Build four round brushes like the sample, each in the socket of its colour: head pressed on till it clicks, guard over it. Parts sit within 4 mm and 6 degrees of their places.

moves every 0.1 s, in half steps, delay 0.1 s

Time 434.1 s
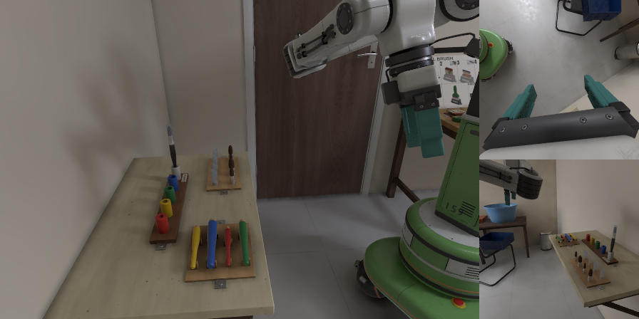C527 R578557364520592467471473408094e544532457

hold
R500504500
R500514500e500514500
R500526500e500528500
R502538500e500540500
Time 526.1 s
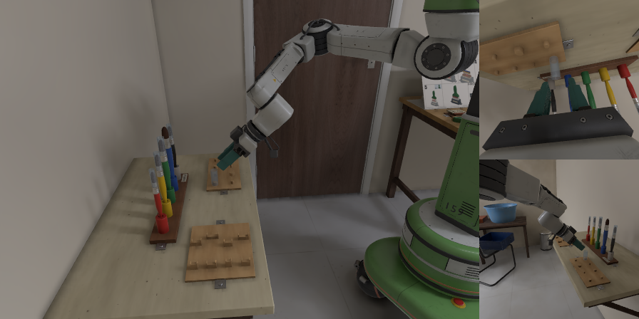C527 R484610457427569501499500400036e567528516

hold
R500500500
hold
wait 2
R482518500500500498500
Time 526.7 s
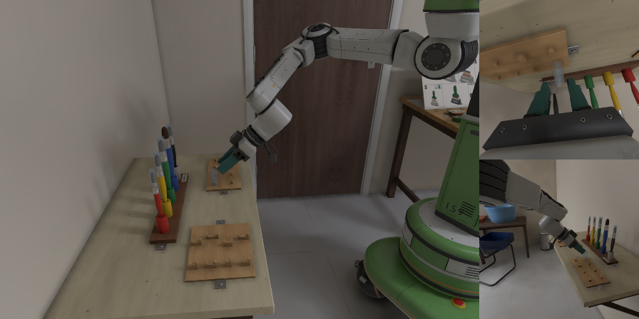C527 R483613458428569501499500400036e567530516

R463534500
R463536498
R475524500498500500485
R487512499
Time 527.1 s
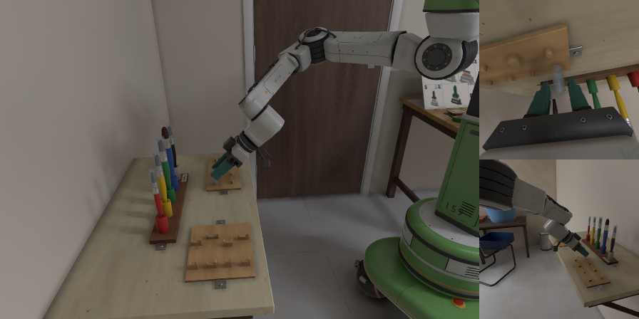C527 R478619458428570501499500400036e563533513

R494504501
R498500500
hold
hold
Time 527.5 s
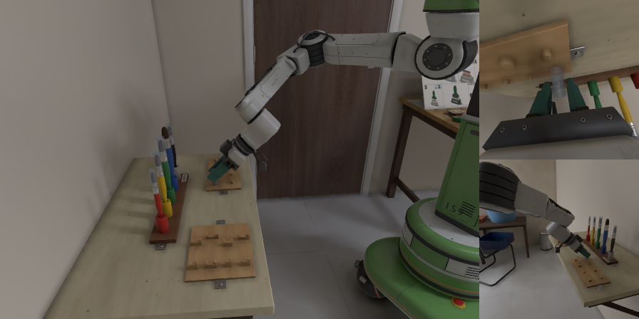C527 R476621458428569500499499400027e563535512

hold
hold
R500500500500500500497
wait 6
R500476500
R500446498
R493416495
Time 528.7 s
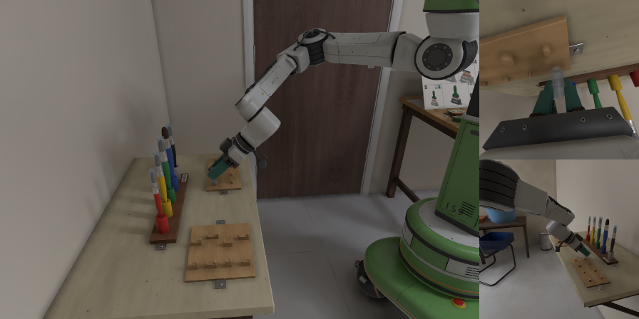C527 R476617458428569500499500400023e563534512

R484400493
R475394491
R467394489e501434485
R458398489
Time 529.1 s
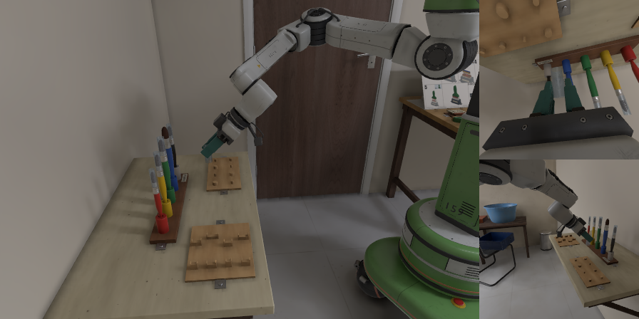C527 R472596457428569500499500400023e563518511

R452402486500498500500
R445406486
R437412486
R427420484
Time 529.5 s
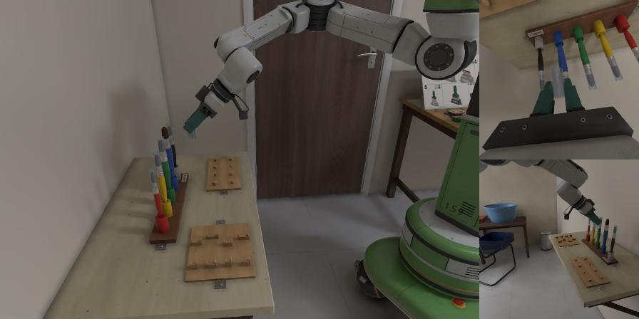C527 R461575454428570500500500400023e562507506

R422432483500498502500
R436462488
R455492494
R477504497
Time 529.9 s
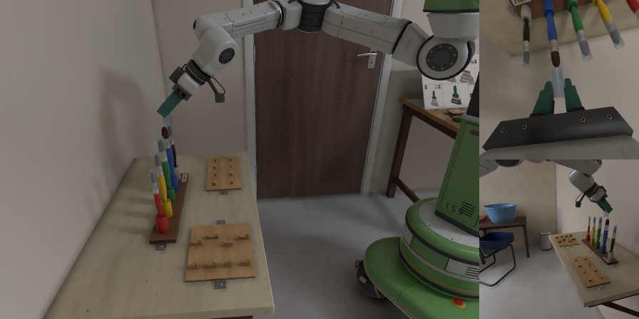C527 R446564451428569499501500400023e556507498

hold
hold
hold
hold
R500510500
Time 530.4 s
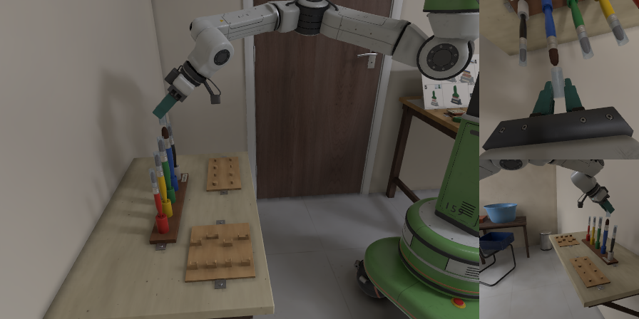C527 R444565451428569499501500400023e554509496

R500524502500498500500
R500540502
R500546500
R500548498
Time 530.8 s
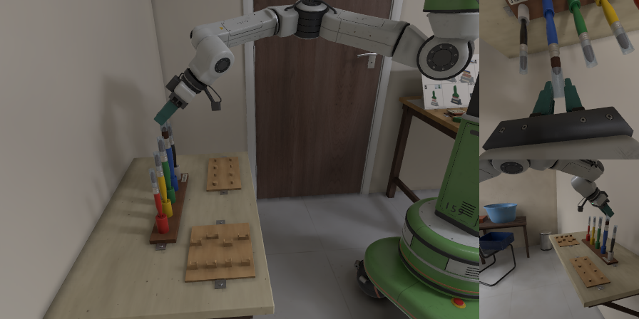C527 R444571451428569499502500400023e554511496

R500542500500500498512
R500526500
R502510500500500500500
R502502500
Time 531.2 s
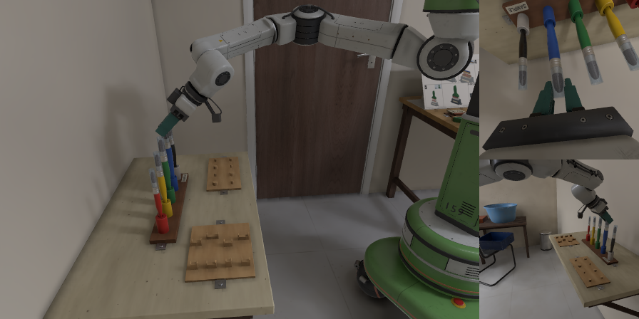C527 R444578451428570499502500400023e552516496

R500500502
hold
hold
hold
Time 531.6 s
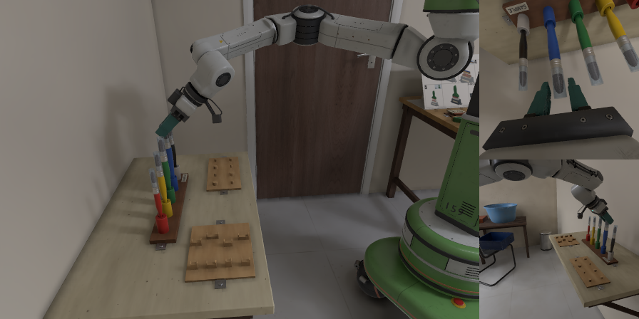C527 R444579451428569499502500400035e552516496

hold
hold
hold
hold
hold
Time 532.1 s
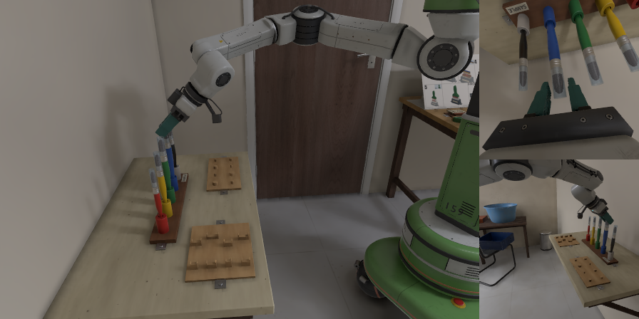C527 R444579451428569499502500400035e552516496

hold
hold
hold
R515486501
R533472501
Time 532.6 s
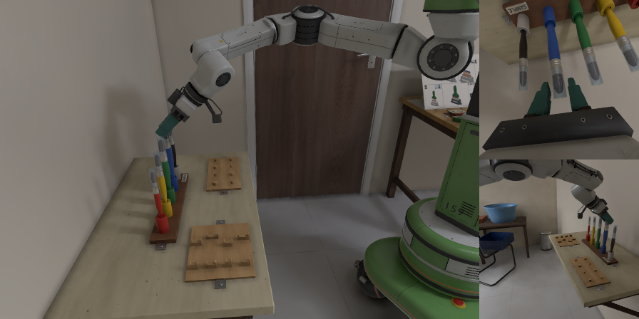C527 R444579451428569499502500400035e552516496

R556456502
R577448503
R595452503e554454549
R601462503e556476557
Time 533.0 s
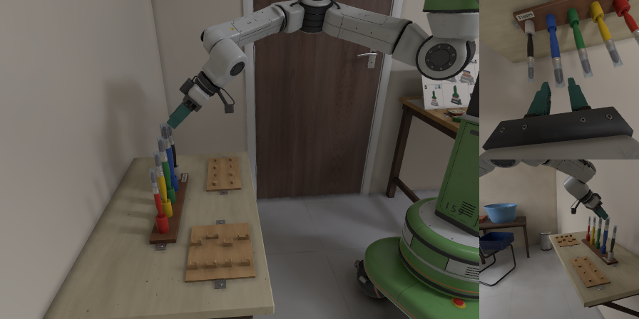C527 R455570451428569499502500400035e559506502

R593474503e550500556
R577480503e541502544
R550492503
R525496502
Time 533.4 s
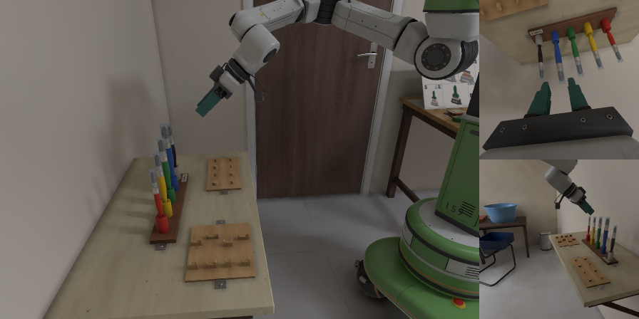C527 R475564452428569499502500400035e570503513

R508498500
hold
hold
R500500500
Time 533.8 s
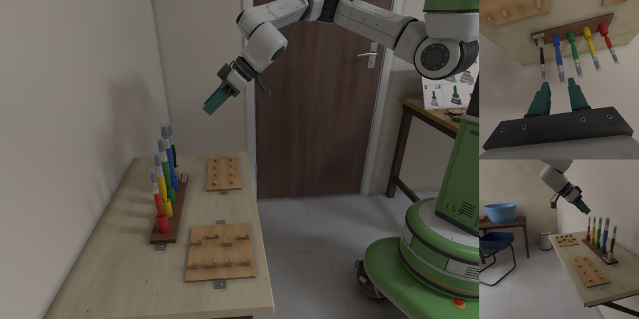C527 R478564452428569499502500400035e572502514

hold
hold
hold
hold
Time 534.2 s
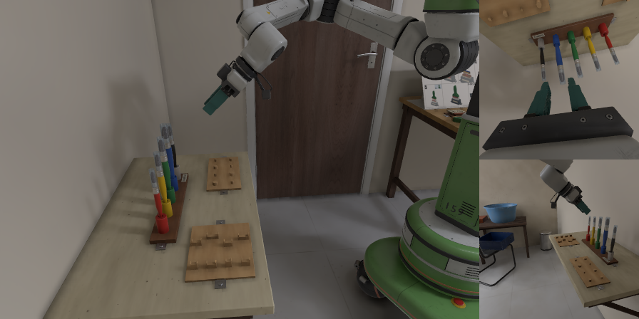C527 R478564452428569499502500400035e572502514

hold
hold
hold
hold
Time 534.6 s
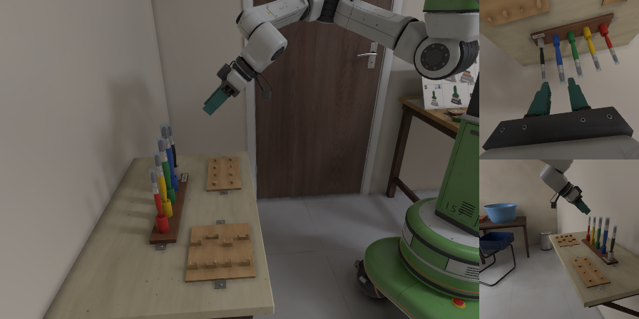C527 R478564452428569499502500400035e572502514

done
